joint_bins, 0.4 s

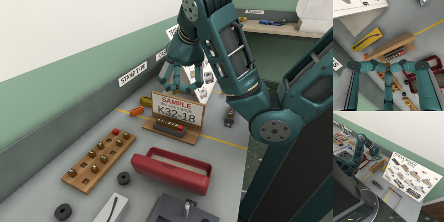R joints 66 14 134 -41 -112 -141, 159 -351 144, 4 -17 -99, 65 75 -10, 11, tips 0 -14 136, 11 6 135, -13 7 136. Torso joints 668. Base. Camera 497 -52 395, -57 -57 -59, -71 71 0

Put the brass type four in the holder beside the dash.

182 111 157 154 129 85 0 128 127 128 130 128 129 126 129 130 128 128 128 128
